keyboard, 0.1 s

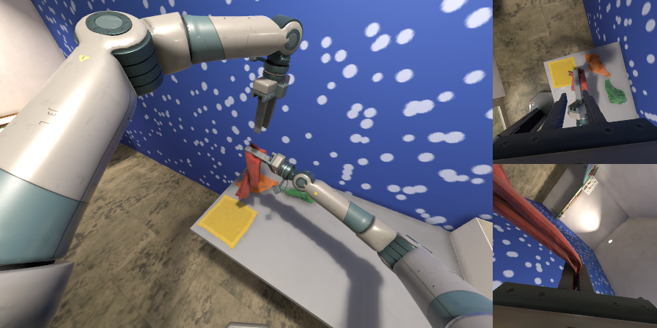R 10 413 581, -78 -10 62, -28 -82 -49, 7. L 54 276 525, -13 99 10, 62 0 79, 39. Base. Head 3 40. Camera 851, 0 65 76, 100 0 0

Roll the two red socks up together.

R> d1 w1 i3 l3 x2
